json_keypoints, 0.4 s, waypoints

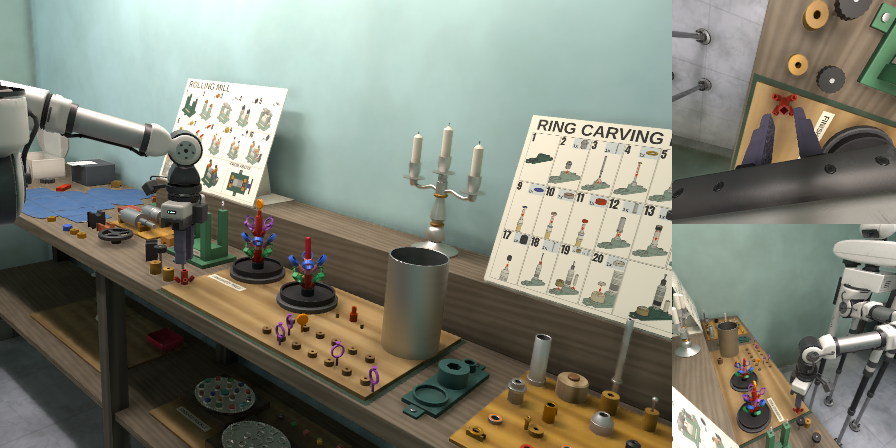R 689 163 70, 0 0 -100, 90 44 0, 24. Camera -34 -705 461, 80 54 -27, 58 -81 7
{"arm": {"points": [689.3, 162.7, 190.1, 669.3, 153.3, 70.1, 709.0, 172.8, 70.1]}}

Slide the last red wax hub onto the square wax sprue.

{"arm": {"points": [689.2, 162.8, 160.7, 669.1, 153.5, 40.7, 708.9, 173.0, 40.7]}}
